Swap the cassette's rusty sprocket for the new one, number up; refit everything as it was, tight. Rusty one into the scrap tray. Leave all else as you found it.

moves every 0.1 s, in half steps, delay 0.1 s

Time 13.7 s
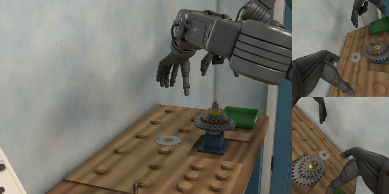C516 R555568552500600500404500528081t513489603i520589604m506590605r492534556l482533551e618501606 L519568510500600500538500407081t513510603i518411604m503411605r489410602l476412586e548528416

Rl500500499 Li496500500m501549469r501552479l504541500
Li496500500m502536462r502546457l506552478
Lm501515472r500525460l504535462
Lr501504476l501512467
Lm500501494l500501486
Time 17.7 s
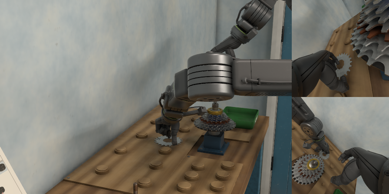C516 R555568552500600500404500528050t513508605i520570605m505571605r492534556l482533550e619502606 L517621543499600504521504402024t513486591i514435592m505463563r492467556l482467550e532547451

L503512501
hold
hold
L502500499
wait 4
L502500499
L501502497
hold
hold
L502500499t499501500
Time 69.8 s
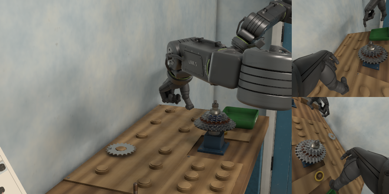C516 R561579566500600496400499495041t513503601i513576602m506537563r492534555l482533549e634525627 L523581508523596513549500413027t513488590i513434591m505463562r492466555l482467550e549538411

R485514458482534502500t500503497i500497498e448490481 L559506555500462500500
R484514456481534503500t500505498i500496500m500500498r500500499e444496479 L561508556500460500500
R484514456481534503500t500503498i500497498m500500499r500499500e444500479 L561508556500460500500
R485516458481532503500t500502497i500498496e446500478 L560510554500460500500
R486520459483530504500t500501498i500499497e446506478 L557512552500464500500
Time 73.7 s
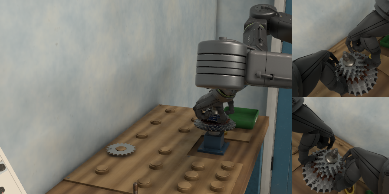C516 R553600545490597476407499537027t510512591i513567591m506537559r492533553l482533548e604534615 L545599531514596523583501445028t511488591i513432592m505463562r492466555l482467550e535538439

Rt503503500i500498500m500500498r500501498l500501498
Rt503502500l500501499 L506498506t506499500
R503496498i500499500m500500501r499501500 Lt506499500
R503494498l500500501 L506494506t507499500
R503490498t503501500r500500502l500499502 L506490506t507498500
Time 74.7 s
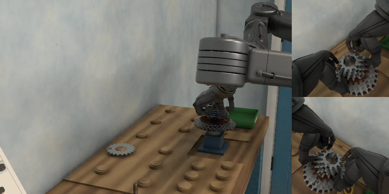C516 R553596545490597476407499537027t510513590i513568591m506537559r492534552l482533547e605532615 L545596531514596523583501445028t512489591i513433591m505463562r492466555l482467550e535536438

R500446500500500500500r500501498 L504446507e508462497
R493440500t504503500m500500498 L495440508i501504500
R482440502m500500499e513464494 L485442510
R461454510e508472495 L464454518
R442468518r500500501 L445470525
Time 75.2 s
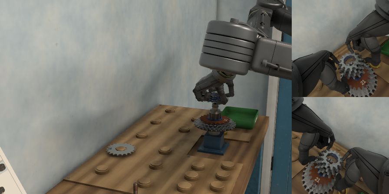C516 R552585546489597476407499537026t509514590i513568591m506537556r492535549l482534545e608525616 L544585532514596523583501444027t514488591i513433591m505463562r492466555l482467550e537529437

R425484527m500500501 L429484533t505497499
R415494530 L418494538501500502500
R409500532 L411502540t504497499e490506533
R406504531 L410506541e490504540
R404506532 L407506540
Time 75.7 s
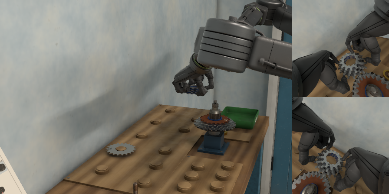C516 R535582553490597476407500536026t509514590i513568591m506537557r492535550l482534545e607525615 L528581538514596522583501444027t514488591i513433591m505463562r492466555l482467550e537528440

R406508534 L408508542
R406508534e461514473 L406510543t503497499
R404508532 L406510543
R406510531 L410512541
R412516530 L415516538
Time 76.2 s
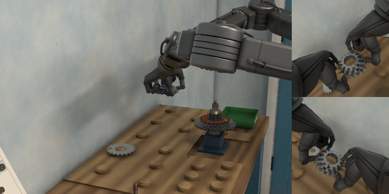C516 R512584562491597476407500536026t509514590i513568591m506537557r492535550l482534545e598530609 L504584548514596522583501444027t514488591i513433592m505463562r492466555l482467550e533533452

R428526525 L431528532t503497499
R444536519m500500499 L446536527
R463536509 L467536519e496526538
R481530503 L483530511i501504499e498514527
R493518497r500500499 L497518507e499508517
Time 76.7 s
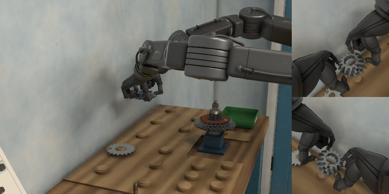C516 R498591568490597476407500536027t510513590i513568591m506537556r492535550l482534545e591537604 L491591553514596523583501444027t514488591i513433592m505463562r492466555l482467550e532539460

R500506496 Lt503498499
Lt502498499
hold
hold
R501514494 L504514502
R500534493 L504534502
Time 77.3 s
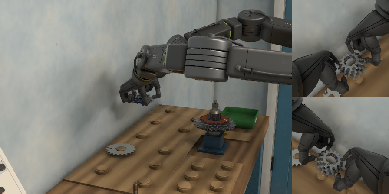C516 R497593568489597476407499537027t510513590i513568591m506537556r492535550l482534545e591537604 L490593554513596523583502445027t513487591i513433591m505463562r492466555l482467550e532539461

R500560493e486530490 L504560502i501505499
R500578493e484534486 L503578501
R502586492e484544486 L504586500
R502584492e487546487 L504584500
R503572493 L506572501
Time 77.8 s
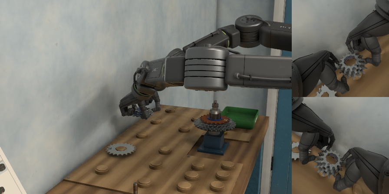C516 R497606567490597476407499536027t510513590i513568591m506537556r492535550l482534545e589543603 L490606553513596523583502445026t513487591i513434591m505463562r492466555l482467550e532546462

R503558493 L506558501
R501542494 L507544503t502499499
R501530494 L507530503
R501520494 L507522503i501504499
R501514494 L505514504
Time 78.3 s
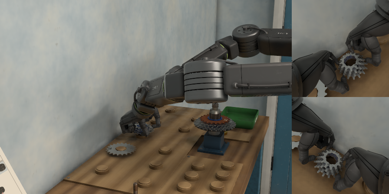C516 R497619567490597476407499536027t510513590i513568591m506537556r492535550l482534545e588551601 L490619553513596523583502445026t513487590i513434591m505463562r492466555l482467550e532553464

R501510494 L505510504t503499499
R501506494 L505508504
R501502494 L507504503
hold
Rm500500499
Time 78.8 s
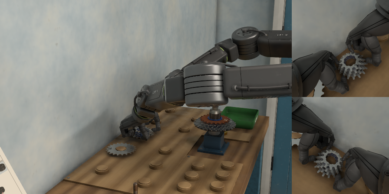C516 R497621567489597476407499537027t510513590i513568591m506537556r492535550l482534545e587552601 L490621553513596523583502445026t513487590i513434591m505463562r492466555l482467550e532554464

Lt504499499i501503500
Lt504500499
Lt503502500i500501500
R502500496t503502500i500496499m500500502r500500501l501500501 Li500501500
R503502498t502499501i500499500m500500505r500499504l501499502 L504500502t502503500i500499500
R504502500501502502500t502497501i500501500m500500505r500500503l500499502 L504500500
R505502504m500500505r499501503 L502500496500498500500
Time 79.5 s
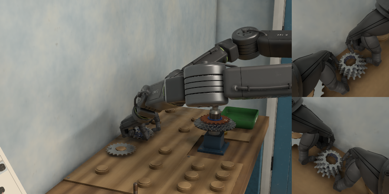C516 R497621567489596476407499536027t510513590i513568591m506537557r492535551l482534546e587552601 L489621553513596523583502445028t514489590i513434591m505463562r492466555l482467550e532555464

R507502507500502500500t502497500r500500502l500500501 L499498491i500499501
R508500512t503498500l500500501 L495496489t500501500i499498501
R509494514t501500500l500500501 L494486487i500499500
R510488515r500499501l500500501 L496476486499500498500t498500500
R510472512499500498500l501500502e503498508 L499456487498500497500e497472492
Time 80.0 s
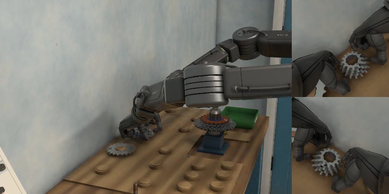C516 R498622569489596476407499537031t513510591i513569591m506537562r492535554l482533548e589552603 L488621551513596523584502445030t515491591i513432592m505463562r492466555l482467550e532554462

R511456510498500497500l500500501e508472512 L507440488497500495500
R517432504498500497500l500500501e509454511 L517420489
R522416498498500497500e513442513 L527408487498500497500
R533404489 L540406481
R546402483 L554412477
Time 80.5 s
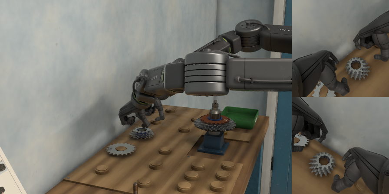C516 R500611571490596475407501538030t513510591i513569591m506537562r492534555l482533550e591545606 L490607549515596522584499446030t513490591i513432591m505463562r492466555l482467550e532546458

R567412474 L574428472e509448451
R584428468 L590442466
R598444461 L601454462
R608454457e546462528 L606460458
R613460454e548462527 L608464457
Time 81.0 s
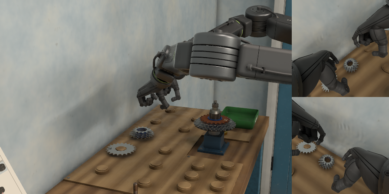C516 R515593565490596475407501538030t513510591i513569591m506537562r492534555l482533550e600534612 L506592542515596522584499446030t513490591i513432591m505463562r492466555l482467550e534535447

R616464455 L610468456
R614472456 L607474456
R611480458501498497500 L602484456e515486464
R602490463 L592492458500500500500e514488470
R594498469 L582500462
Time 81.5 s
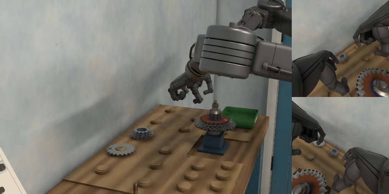C516 R540586556490596475407500538030t513510591i513569591m506537562r492534555l482533550e610528618 L529585533515596522584499446030t513490591i513432591m505463562r492466555l482467550e537531435

R574500474500498500500 L564502471
R553502483 L545502478
R530502491 L526500488
hold
hold
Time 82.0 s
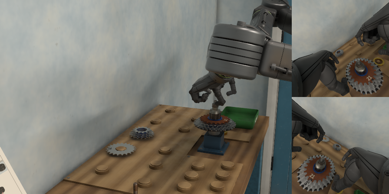C516 R555586551490596475407500537030t513510591i513569591m506537562r492534555l482533550e614527620 L543585526515596522584500446030t513490591i513432591m505463562r492466555l482467550e539530431

hold
R501506497t500501500i500498500e495496496 L503508501t500498500i500502500
R501516494 L506518501t500497500i500503500
R500534493t501506499i501493499m500500498r500500499l500500499 L505534504t500498500i500501500
R500548493t500502500i500499500m499500500r500500501l501500500 L506546506
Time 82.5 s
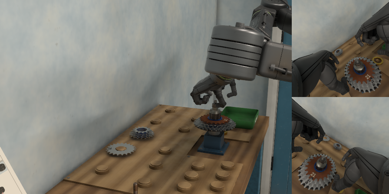C516 R555588550491596475407501537028t513511591i513567591m506537562r492534555l482533550e613527619 L543587527515596522584499446027t513488591i513434591m505463562r492466555l482467550e539531431

R498554494 L507554507
R498552494t500498500m500500501r500500501l500500501 L507552507e487530517
R500542493 L506544506e490522514
R501532494 L505532504e493516512
R501522494 L504522502e496512512
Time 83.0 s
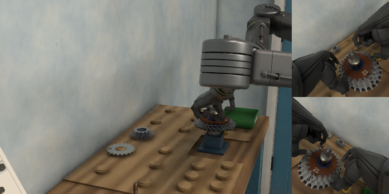C516 R554599549491596475407501536027t513512591i513566591m505537562r492534556l482533550e608534618 L544598528515596522584499446027t513488591i513433591m505463562r492466555l482467550e536537435

R501518497 L503516501
R501512497 L503510501
R502508499 L503508501
hold
hold
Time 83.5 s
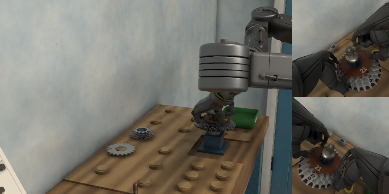C516 R554602548491596475407501537027t513512590i513566591m505537562r492534556l482533550e607536618 L544602529515596522584499446027t513488591i513433591m505463562r492466555l482467550e535539436

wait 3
Rt500501500 L502502499
hold
Ri500500501 Li500500501
hold
hold
L501500502501500502500
R501500497501500502500 L502500503
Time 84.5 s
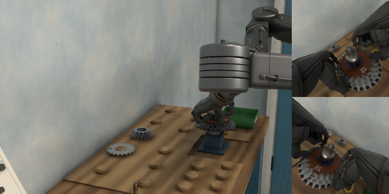C516 R554602548491596475407500537026t513513590i513566591m505537562r492534556l482533550e607536618 L544602529515596522584500446027t513488591i513434591m505463562r492466555l482467550e535539436

R500500493 L506500506
R498500489 L507500507
R498502489t501499500 L508500509
R498502489 L507500507
R499498491 L507498507
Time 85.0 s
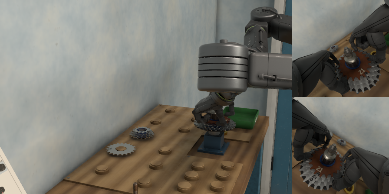C516 R553602547490597476407500537026t512513590i513566592m505537562r492534556l482533550e605536617 L545602530514596522584500446027t512488590i513433592m505463562r492466555l482467550e535539438

R500496493t502499501 L506496506501500502500t502500500
R500494493t503499501 L505494504t503500500
R501492494501500502500 L505492504t504500500i500502500
Rt505500500
Lt505500500
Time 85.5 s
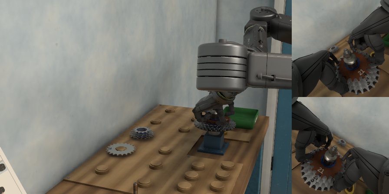C516 R553601546490597476407499537028t510512591i513568592m505537562r492534556l482533550e605536616 L545601530514596523584501446028t511488591i513432592m505463562r492466555l482467550e535539438

Rt505500500i500498499
Rt506500500 Li500503499
Lt506500500
Rt506501499i500497499
R501494497t507501499e498490497 L504496502t507499500
R500490496 L505492504i500503499
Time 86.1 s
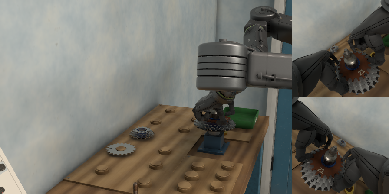C516 R553601546490597476407499537028t511511591i513568592m505537562r492534556l482533550e605536616 L545600530514596523584501446028t511488591i513433592m505463562r492466555l482467550e535539438

R500484496t507502500 L505484504t507499500
R501480494i501496500 L505480504t508499500i501504499
R501474494t503503500r500500499 L505476504
R501470494t502505499i501495499m500500498r500500498l500500498 L507472503
R500466496m500500497r500500497 L505466504t508498499
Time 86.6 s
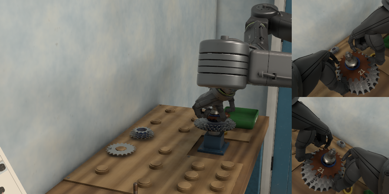C516 R553598546490597476407499536028t511512591i513568592m505537562r492534556l482533550e605533616 L545598530514596523584501446028t512489591i513433592m505463562r492466555l482467550e535537437

R501460497l501500498 L505458504
R501448497m500500497r500500498l501500498 L505448504e509464499
R499440498r500501498e515462498 L502440506t506498499e511460498
R487440501t504503500e514464496 L489442509e510464501
R471448507e510472496 L475450516t505498499e507474503
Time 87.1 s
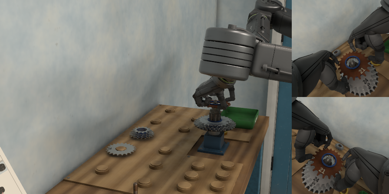C516 R553588547490597476407499537027t509513590i513569592m505537558r492534552l482533547e608528616 L545588530513596523584501445027t514488591i513433591m505463562r492466555l482467550e537531436

R450466515e502486496 L453468523e502486511
R436482522e494500494 L438484530e495496518
R430504523e484512494 L431506532e490508525
R430524523e477522493 L433524533t504498499e487518527
R437546521e472532494 L440548529e485528529
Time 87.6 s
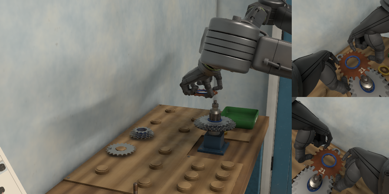C516 R542582551490597476407500537027t509513590i513569592m505537557r492535551l483533547e609525616 L534582535514596523584501445027t514488591i513434591m505463562r492466555l482467550e537528437

R445564518e470542493 L448566526
R450576515e470546493 L453578523
R455582515e466554488 L456582523t503498500
R458582512e468554487 L459584521
R461580510e470552486 L465580520
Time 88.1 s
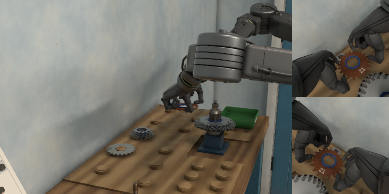C516 R529596556490597476407500537027t509513590i513569592m505537557r492535551l483533547e603534614 L521596540514596523584501445027t514488591i513434591m505463562r492466555l482467550e534536443

R469574508e475546487 L472576515t503498499
R479568504e477546486 L481570512i500503500
R488562500e485538491 L491562508
R494556499498500501500 L499556506500500500500
R498548497 L502550503t503498499
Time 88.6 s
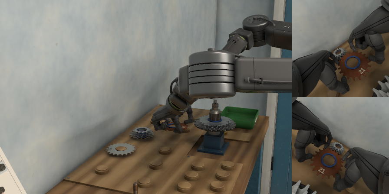C516 R523615559490597476407500537027t510513590i513569592m505537557r492535551l483533547e598545612 L514614543514596523584501445027t513488591i513434591m505463562r492466555l482467550e532547449

R500540496499500498500 L503542505499500498500
R501530494 L505532504
R501522494 L505524504
R501514494 L505516504
R501508494 L505508504
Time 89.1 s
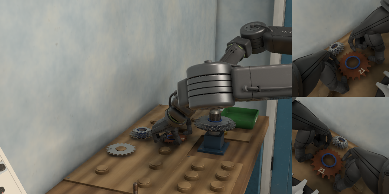C516 R522622559491597475407501537027t510513590i513569592m505537557r492535551l483533547e597550611 L514622543515596522584500445027t513488591i513433591m505463562r492466555l482467550e532552450

hold
hold
R502502496 L504502502t502501500i500501500
R502502499t503502500i501495499m500500501r500500501 L503502501
R504502502t502499501i500498500m500500503r500500502l500500501 L501500497t502502500
R506502506t503497501i500499500m500500505 L498500494i500501500
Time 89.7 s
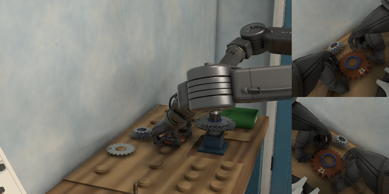C516 R522623559491597475407501537027t510513590i513569591m505537558r492535552l483533547e597550611 L514623543514596522584500445027t513488590i513433591m505463562r492466555l482467550e532552450

R506500510l500500501 L495500489t502502500i500499500
R509496514i500501500r499500502l500500501 L493496485
R509486514t499497500i500501500l500500501 L495484484t500501500e500480493
R508472512l500500502 L494470487t498501500i500499500e499474491
R505452508r500499501 L494450490499500498500i500499500
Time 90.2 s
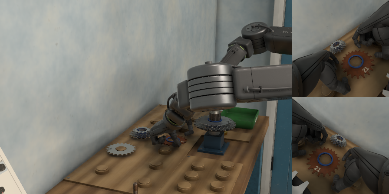C516 R524622562491597475407501537031t513510591i513569591m505537562r491534555l482533549e599550613 L513622540515596522584500445030t515490591i513433591m505463562r492466555l482467550e532551448

R498438504499500498500t500501500 L491438489t498500500
R479436490e490458488 L476436485
R459440476500502500500e472462471 L456442476500502500500
R436452463e453474452 L433454465500504500500
R418462453501504502500e441488438 L415464457501504502500
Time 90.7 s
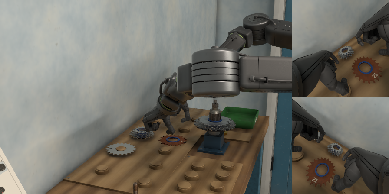C516 R519610560491596475407501537030t513510591i513569591m505537563r491534555l482533550e598542612 L507610537516596522583499445030t513490591i513432591m505463562r492466555l482467550e533543444

R406472446501506502500e431500421 L405472451501504502500
R402474444502506503500e435506416 L400474450502504503500
R402474444500506504500e438508409 L400472450500506504500
R406476446500506504500 L402474451500506504500
R415486452 L413486456
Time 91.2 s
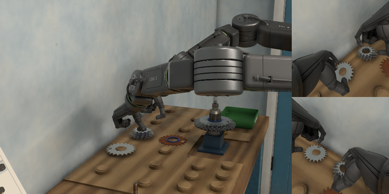C516 R496603547490597476409500541030t513510591i513569591m505537563r491533555l482533550e582541591 L482603525515596522581501441030t513490591i513432591m505463562r492466555l482467550e534542440

R429502460502504503500 L427504463501504502500
R451526472 L452526476
R472542482500502504500 L474540488
R488544493 L493542497499500503500
R499536498499502503500 L501534502
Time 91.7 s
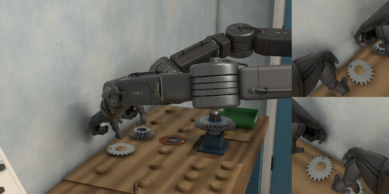C516 R485607541488597477410499543030t513510591i513569591m505537563r491533555l482533550e576547579 L471607519516596522580501440030t513490591i513432591m505463562r492466555l482467550e533548442

R503520501 L506520501
hold
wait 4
R504498502 L504496502
R505498504 L505496504
hold
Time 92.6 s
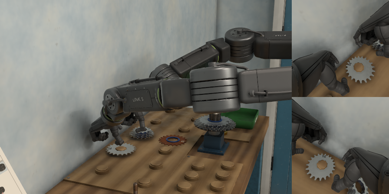C516 R484611541488596477410499543030t513510591i513569591m505537563r491533555l482533550e576550578 L471611519515596522580502440030t513490591i513432591m505463562r492466555l482467550e533551442

hold
hold
hold
R503512501500498500500t500502500i500499500 L503512501t500499500i500501500
R503526501t501506499i501495499m500500499r500500499l500500499 L504526500500498500500t500495499i500505499m500500499r500500499l500500499
R501540502500496500500t500502500i500499500m499500500r500501500l500499500 L506538501500496500500t500499500i500501500m499500500r499500500l500501500
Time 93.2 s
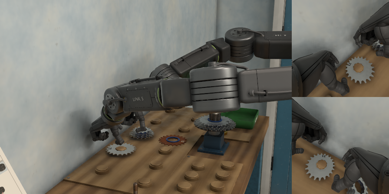C516 R484611541488596477410499543029t513511591i513569591m505537563r491533555l482533550e576550578 L471611520515596522580502440030t513490591i513432591m505463562r492466555l482467550e533551443

R501544502t500505499i500496499m500500499r500500499l500500499 L506542501t500499500r500500501e499516513
R503538501t500498500i500501500m500500501r500500501l501500500 L504536502m500500501r500500501l500500501
R504530500 L506530501
R502520496i500501501l500500501e500530488 L508520505
R501514494e499528487 L509514506
